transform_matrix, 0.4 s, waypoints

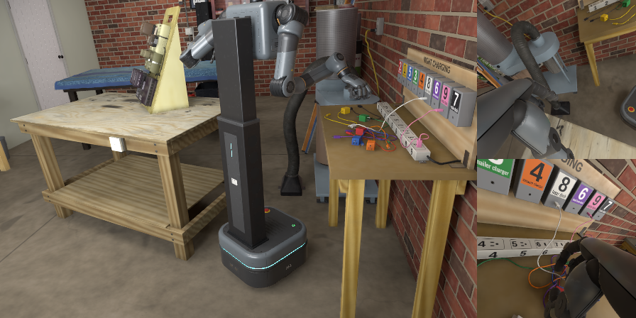R 343 -386 1007, 14 -7 -99, -4 -100 7, 14, tips 17 25 107, 26 68 109, 6 44 75, -13 40 67. L 181 521 1162, -21 -4 -98, -92 34 18, 71, tips 17 13 122, 29 -104 124, 6 -44 75, -13 -40 67. Base. Camera -1113 -1315 1438, 55 74 -39, 78 -62 -8
right matrix: 0.989 -0.040 0.139 0.343 -0.030 -0.997 -0.075 -0.386 0.142 0.070 -0.987 1.007; gripper: 0.014; thumb: 0.017 0.025 0.107; index: 0.026 0.068 0.109; middle: 0.006 0.044 0.075; ring: -0.013 0.040 0.067
left matrix: -0.322 -0.924 -0.206 0.181 -0.941 0.336 -0.037 0.521 0.103 0.182 -0.978 1.162; gripper: 0.071; thumb: 0.017 0.013 0.122; index: 0.029 -0.104 0.124; middle: 0.006 -0.044 0.075; ring: -0.013 -0.040 0.067
base: 0.000 0.000 0.000

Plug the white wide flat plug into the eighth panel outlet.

right matrix: 0.886 -0.200 0.419 0.326 -0.307 -0.930 0.204 -0.348 0.349 -0.309 -0.885 0.932; index: 0.026 0.067 0.109
left matrix: -0.322 -0.924 -0.206 0.182 -0.941 0.336 -0.037 0.521 0.104 0.182 -0.978 1.162; index: 0.029 -0.106 0.124; middle: 0.006 -0.043 0.075
